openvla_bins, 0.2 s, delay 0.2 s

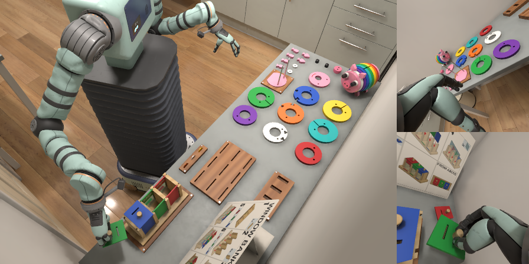R -267 303 877, 2 57 82, 10 82 -56, 8, tips 12 28 104, 18 48 106, 4 48 104. L 122 -355 1318, 3 57 82, -96 -21 18, 81, tips 13 10 103, 18 -89 104, 3 -90 105. Base. Camera 1023, -3 -57 -82

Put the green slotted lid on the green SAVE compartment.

134 120 126 127 112 104 0 129 127 129 128 128 128 128 128 128 128 128 128 128 128 128 255 128 128 128 128 128 128 128 128 128 128 128 128
